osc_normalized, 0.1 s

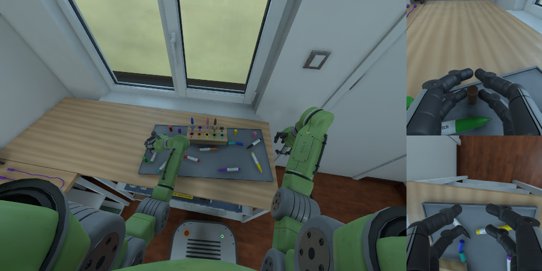R 520 -360 133, 21 0 -98, -98 0 -21, 34, tips 18 -25 146, 18 25 147, -18 25 147, -18 -25 147. L 540 348 57, 28 83 -48, 95 -31 1, 1, tips 18 8 147, 18 -10 147, -18 -19 147, -18 14 147. Base. Camera 107 5 732, 60 4 -80, 7 -100 0

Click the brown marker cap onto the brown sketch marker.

[0.000, 0.000, 0.000, 0.000, 0.000, 0.000, 0.44, 0.000, 0.000, 0.000, 0.000, 0.000, 0.000, 0.000, 0.000, 0.000, 0.000, 0.000, 0.000, 0.000, 0.000, 0.000, 0.000, 0.000, 0.000, 1.00, 0.000, 0.000, 0.000, 0.000, 0.000, 0.000, 0.000, 0.009, -0.002, 0.000, -0.010, -0.004, 0.000, 0.000, 0.000]
